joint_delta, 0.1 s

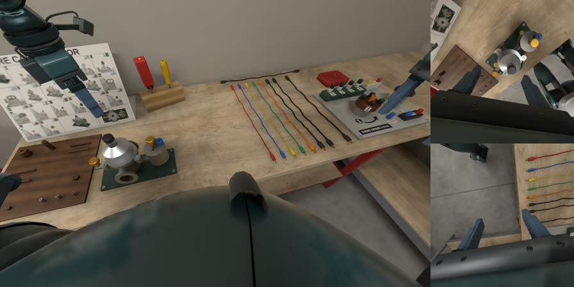R joints 118 71 -96 116 -72 105 -70, 366 -318 1102, -1 0 -100, 89 45 -1, 75. L joints 72 75 -48 117 98 -113 -172, 362 354 1070, 1 -1 -100, -56 -83 1, 80. Torso joints 397. Base. Head 8 53. Camera 102 11 1316, 60 9 -80, 15 -99 0

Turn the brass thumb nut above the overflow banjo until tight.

R500501498501499498500500 L454493555498490481496500 T501
